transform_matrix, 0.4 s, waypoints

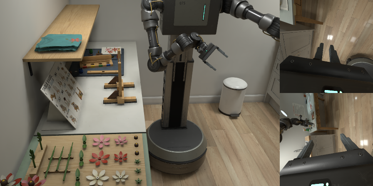R 369 146 1081, 44 74 -51, 12 -62 -78, 89. L 582 683 954, 4 32 -95, 3 -95 -32, 20. Base. Camera 1814 -407 1734, -86 5 -51, 5 100 1
right matrix: 0.890 0.118 0.440 0.369 -0.282 -0.615 0.736 0.146 0.357 -0.779 -0.515 1.081; gripper: 0.089
left matrix: 0.999 0.026 0.042 0.582 0.011 -0.948 0.320 0.683 0.048 -0.319 -0.947 0.954; gripper: 0.020
base: 0.000 0.000 0.000

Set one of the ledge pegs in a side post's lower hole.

right matrix: 0.889 0.120 0.442 0.366 -0.283 -0.615 0.736 0.146 0.360 -0.779 -0.513 1.082
left matrix: 0.999 0.027 0.046 0.579 0.011 -0.947 0.320 0.683 0.052 -0.319 -0.946 0.955
base: 0.008 0.000 -0.017
